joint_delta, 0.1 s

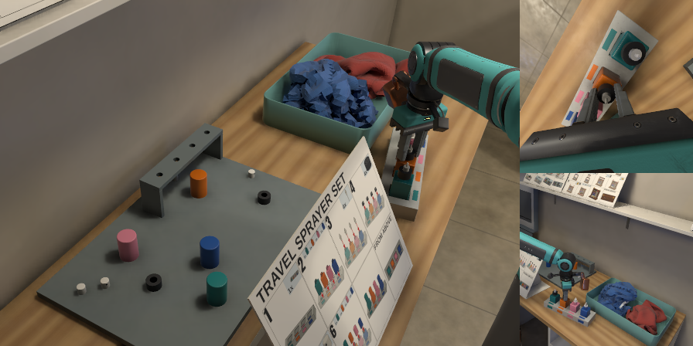R joints 46 -3 112 0 72 -22, 442 -390 99, 0 0 -100, 40 92 0, 28. Base. Camera 78 595 824, 48 -61 -63, -75 -65 5

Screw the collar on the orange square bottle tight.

R500500501501499850493 B500500500
